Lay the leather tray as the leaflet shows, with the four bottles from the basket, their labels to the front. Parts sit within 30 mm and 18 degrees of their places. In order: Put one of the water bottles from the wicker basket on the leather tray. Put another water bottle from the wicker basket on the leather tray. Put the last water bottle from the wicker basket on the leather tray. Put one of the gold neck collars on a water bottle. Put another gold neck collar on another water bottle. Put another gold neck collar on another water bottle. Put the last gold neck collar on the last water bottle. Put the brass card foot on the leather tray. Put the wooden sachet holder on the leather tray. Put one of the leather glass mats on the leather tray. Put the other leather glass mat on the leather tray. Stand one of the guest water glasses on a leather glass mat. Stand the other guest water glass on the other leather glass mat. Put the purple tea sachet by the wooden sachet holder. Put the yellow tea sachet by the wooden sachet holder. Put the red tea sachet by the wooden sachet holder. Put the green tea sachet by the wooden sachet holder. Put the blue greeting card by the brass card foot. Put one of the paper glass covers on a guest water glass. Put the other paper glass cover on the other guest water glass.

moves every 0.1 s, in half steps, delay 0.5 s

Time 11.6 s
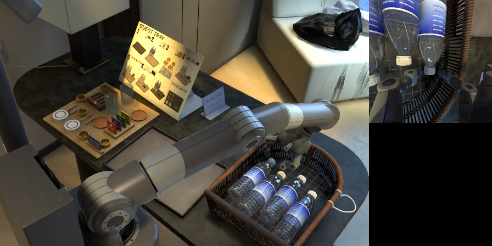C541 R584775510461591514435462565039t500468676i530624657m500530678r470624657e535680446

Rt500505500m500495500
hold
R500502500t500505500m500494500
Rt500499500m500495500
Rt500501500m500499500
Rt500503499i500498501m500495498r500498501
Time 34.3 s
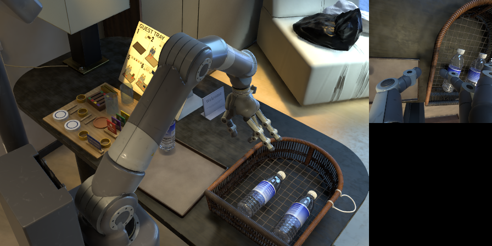C541 R554748511513599490579484441043t500466676i530623659m500532678r470624657e499629447

R538526484499504496500
R520518493
R508506497
R502500499500500500500
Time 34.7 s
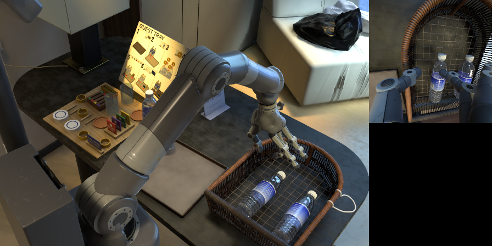C541 R578758500514598486572480433043t500466676i530623659m500532678r470624657e512640448

hold
R498500501
R499510498
R502528493
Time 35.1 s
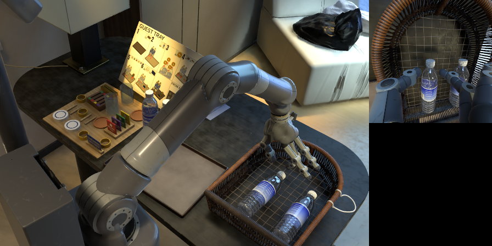C541 R586764497515598485570478432043t500466676i530623659m500532678r470624657e515644449

R505546491
R507556490e521528501
R505550491
R505538494
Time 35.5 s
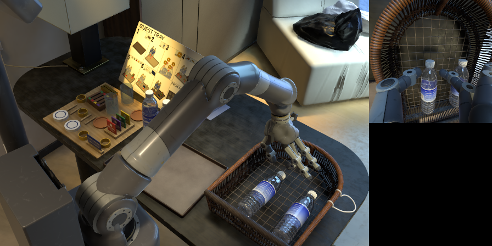C541 R586764497515598485570478432043t500466676i530623659m500532678r470625657e515644449

R505522496
hold
hold
hold
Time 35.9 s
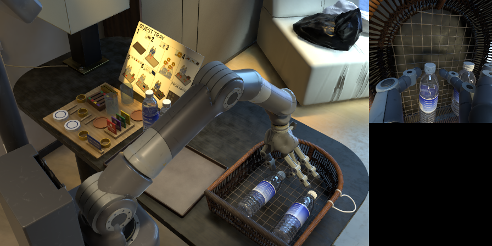C541 R587775494515598485570478432043t500466676i530623659m500532678r470625657e519650449

Ri500502498m500499500
Rt500505500m500495500
hold
Rm500495500
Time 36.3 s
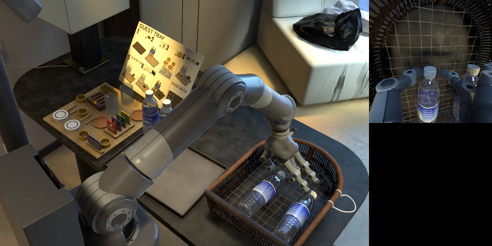C541 R588778494515598485570478432043t500466676i530623659m500532678r470625657e520651450

Rt500504500m500495500
Rt500504500m500495500
Rt500504500m500495500
Rt500499500m500495500
Rt500502500i500502498m500496499r500499501
